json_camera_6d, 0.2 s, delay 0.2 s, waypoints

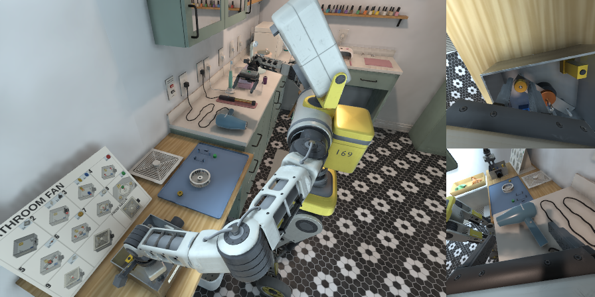R 119 -362 1255, -43 89 -16, -85 -34 41, 110. L -209 391 659, 0 76 65, -63 -50 59, 32. Base. Camera 773, 0 -76 -64
{"right": {"position": [0.119, -0.362, 1.255], "rotation": [-0.308, -0.312, -0.899, -0.846, -0.341, 0.409], "gripper": 0.110}, "left": {"position": [-0.209, 0.391, 0.659], "rotation": [-0.774, 0.411, -0.482, -0.633, -0.500, 0.590], "gripper": 0.032}, "base": [0.000, 0.000, 0.000]}

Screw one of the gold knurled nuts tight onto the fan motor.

{"right": {"position": [0.118, -0.362, 1.255], "rotation": [-0.307, -0.317, -0.897, -0.847, -0.338, 0.410], "gripper": 0.110}, "left": {"position": [-0.208, 0.392, 0.658], "rotation": [0.007, 0.644, -0.765, -1.000, 0.006, -0.004], "gripper": 0.032}, "base": [0.000, 0.000, 0.000]}
